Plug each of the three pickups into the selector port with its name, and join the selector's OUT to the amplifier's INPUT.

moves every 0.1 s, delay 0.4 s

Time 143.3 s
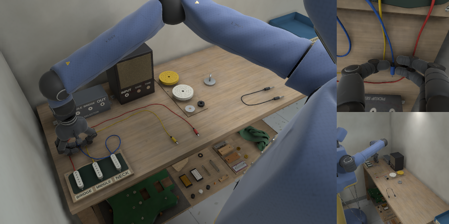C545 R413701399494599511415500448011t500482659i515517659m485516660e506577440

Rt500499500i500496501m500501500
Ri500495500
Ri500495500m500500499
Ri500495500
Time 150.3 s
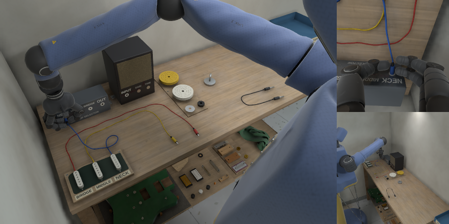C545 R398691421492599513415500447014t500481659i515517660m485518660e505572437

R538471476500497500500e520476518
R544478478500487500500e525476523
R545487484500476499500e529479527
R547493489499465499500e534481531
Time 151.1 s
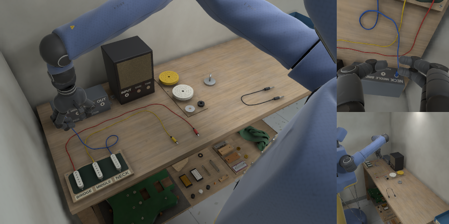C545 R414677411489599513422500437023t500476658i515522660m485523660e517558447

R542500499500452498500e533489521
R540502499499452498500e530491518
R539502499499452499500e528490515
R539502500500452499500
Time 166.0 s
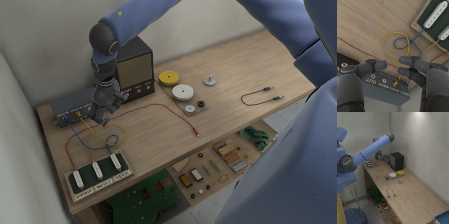C545 R447675417487599506456500410024t500476658i515522660m485522660e541547465

R544503502500454499500e536496516
R544504503500454499500e533496513
R545505502500454499500e531496511
R545505503500454499500e529496509
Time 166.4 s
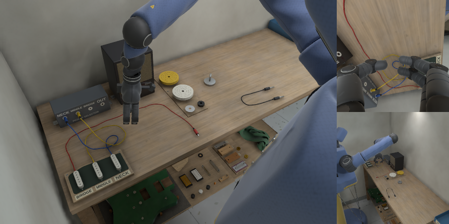C545 R467676417486599498521501402024t500476658i515522660m485522660e559544475

R546507503500454499500e527496508
R548510503500454499500e524497507
R552513504500455500500e523500506
R553516504501457500500
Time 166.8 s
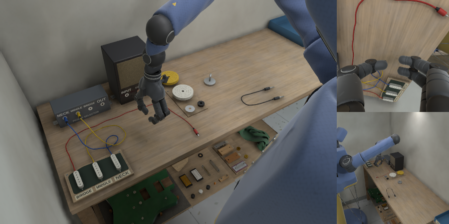C545 R484677418490599491572501431024t500476658i515522660m485522660e573541481

R551518503501463499500e522512513
R545519502500471499500e520520514
R535518502500483499500e520527517
R525514502e520530517
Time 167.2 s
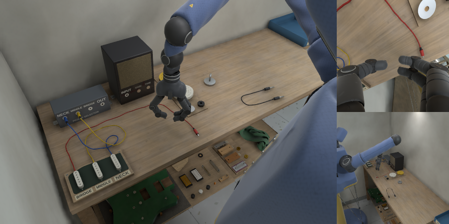C545 R507682420499599487600501499024t500476658i515522660m485522660e584540484

R514508500e512522511
Re505509504
hold
hold
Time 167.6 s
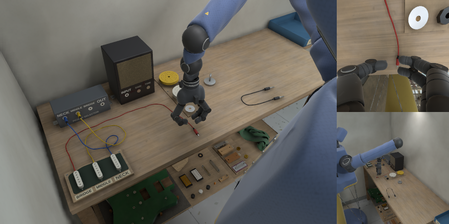C545 R525689421505599488592501539024t500476658i515522660m485522660e593546489

hold
hold
R500499500
hold
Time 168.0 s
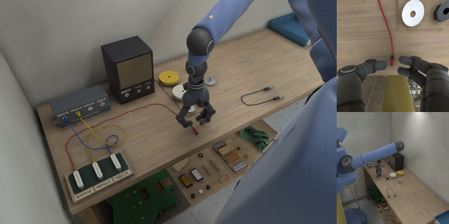C545 R530692421505599488591500541024t500476658i515522660m485522660e596552492

hold
hold
R499506499500498500500
R498514499
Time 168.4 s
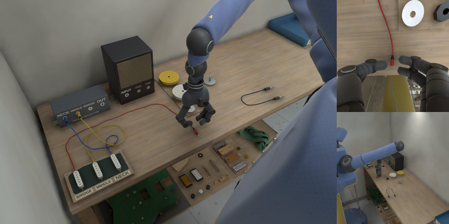C545 R530692422505599488591500541024t500476658i515522660m485522660e596551492

R498518499
R499517498501499500500
R500513498
R500509498
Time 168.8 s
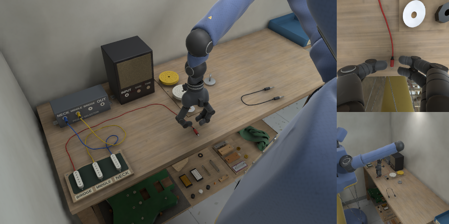C545 R530693422505599488591500542024t500476658i515522660m485522660e596552492

R501504499
hold
R500500499i500501501
hold
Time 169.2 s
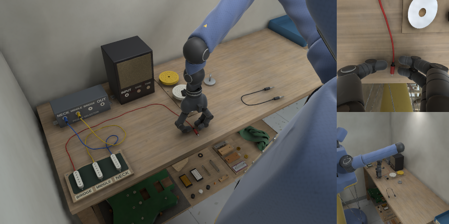C545 R529700422506599488590500543024t500476658i515522660m485522660e591558493

Rt500505500i500497501m500496500
Rm500495500
Rt500505500i500496501m500495500
Rt500503500i500496501m500495500
Rt500503500i500496501m500495500
Rt500503500i500496501m500495500
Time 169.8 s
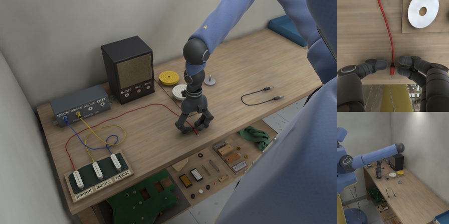C545 R529702422506599489590500543022t500477658i515521659m485522660e591559493

Rt500503500i500496501m500495500
Rt500504500i500496501m500495500
Rt500504500i500496501m500495500
Rt500499500i500496501m500500499
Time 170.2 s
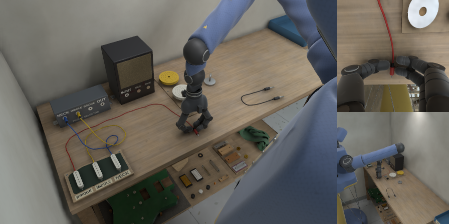C545 R529702422506599489590500543011t500482658i515516659m485515660e591559493

Ri500496501
Rt500502499i500501500m500498499
Rt500504498i500501500m500496499
Rt500505498i500501500
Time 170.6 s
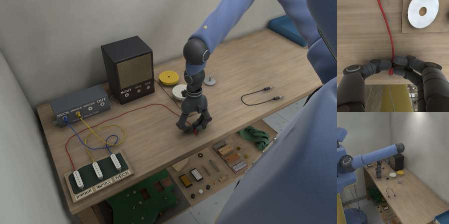C545 R529702422506599489590500543003t500485659i515511659m485511661e591559493

R500499499i500499500m500496499
R500496499t500505497
R500493499i500498499m500495498
R500490499t500506497
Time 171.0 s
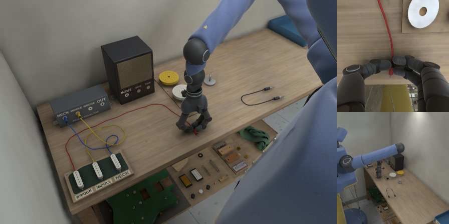C545 R529702422506599489590500543002t500485659i515509659m485511660e591559493

R500489498e506492499
R500486498e507490498
R500485498e507491498
R500490499e506495500
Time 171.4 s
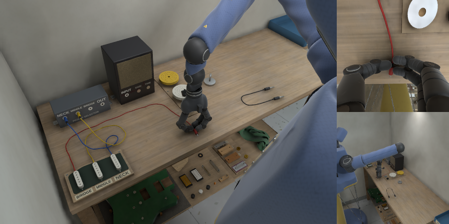C545 R529701422506599489590500543002t500486659i515509659m485511660e592558493

hold
hold
hold
R500498498
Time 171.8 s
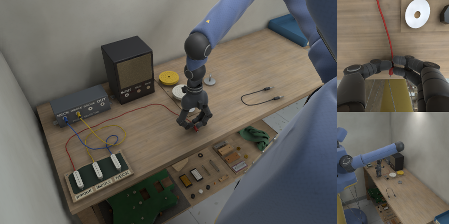C545 R529695422506599489590500543001t500486659i515508659m485511660e594554492

hold
R500498498
R500498497
hold
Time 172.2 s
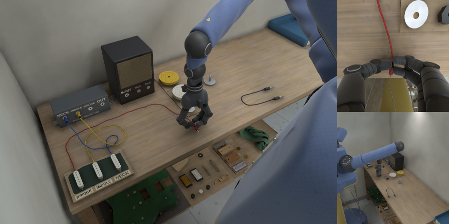C545 R529695422506599489590500543001t500486659i515508659m485511660e594553492

hold
hold
R491490498500503500500
R480480497500507500500
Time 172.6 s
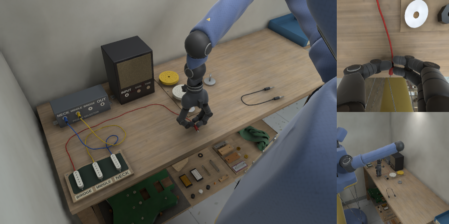C545 R529695422506599489590500543001t500486659i515508659m485511660e594553492

R468474495500517500500
R459474494499528500500e490490493
R453477494499537500500e486494494
R450481493500543500500e482500496
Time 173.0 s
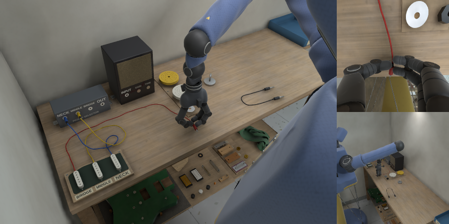C545 R527692421505599488591500541001t500486659i515508659m485511660e593552492

R451487493500546500500e479506497
R453491493500546501500e478507496
R455494493500546501500e477507496
R457496493500546501500e473508494
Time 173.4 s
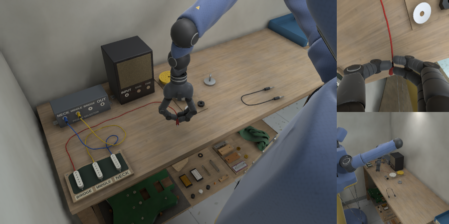C545 R509682419500599487600500498001t500486659i515508659m485511660e588547488

R458498493500546501500e471509493
R458499493500546502500e468509490
R458501493500546501500e464509487
R457503493500546501500e460510484
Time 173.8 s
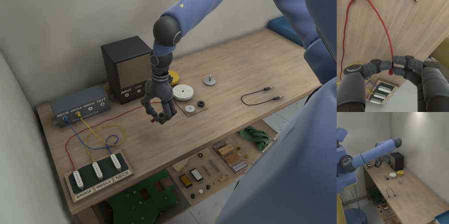C545 R489679417492599490577500436001t500486659i515508659m485511660e577549485

R455504493501546501500e457513482
R454506494501545501500e454514478
R451509495501545501500e452516475
R449510498501545501500e452518472
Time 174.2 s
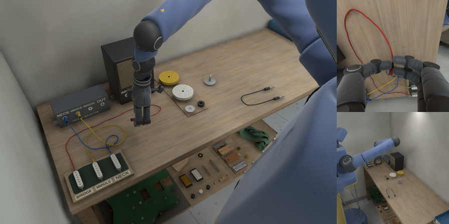C545 R471680415487599497520500402001t500486659i515508659m485511660e562552480

R449512504501542501500e455523473
R451513511501536501500e461522475
R458512519501524501500
R466509525501513501500
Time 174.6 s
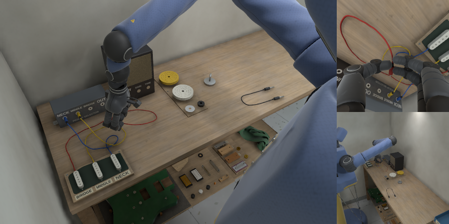C545 R451683414487599507456501410001t500486659i515508659m485511660e542557471

R476505526501505501500
R484502522
R492500512
hold
